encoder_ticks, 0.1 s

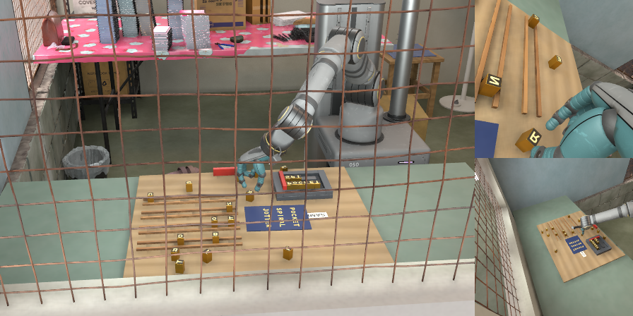R joints 34 41 0 74 -40 71 107, 415 -372 51, 0 0 -100, -58 -81 0, 12, tips 13 22 104, 13 57 106, 5 36 62. Torso joints 485. Base. Camera 1624 -495 743, -89 7 -45, 8 100 -1
2437,2517,2045,2892,1597,2852,3261,12,13,22,104,13,57,106,5,36,62,485,0,0,2048

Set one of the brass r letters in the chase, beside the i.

2434,2548,2042,2867,1599,2850,3271,10,13,24,104,13,54,105,5,36,61,485,0,0,2048
